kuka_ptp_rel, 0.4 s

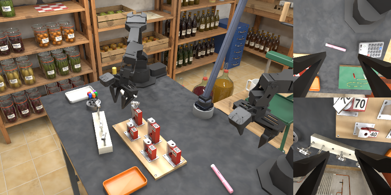R joints 51 19 81 -15 73 49, 401 -132 147, 28 -5 -96, -8 99 -8, 52. L joints 37 -32 122 0 90 33, 210 356 211, 0 0 -100, 6 100 0, 66. Camera 807 614 733, -50 -67 -55, -81 59 1

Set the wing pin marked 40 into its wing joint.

R: PTP_REL {A1 -0.88, A2 3.94, A3 -4.75, A4 -5.71, A5 0.60, A6 13.01}
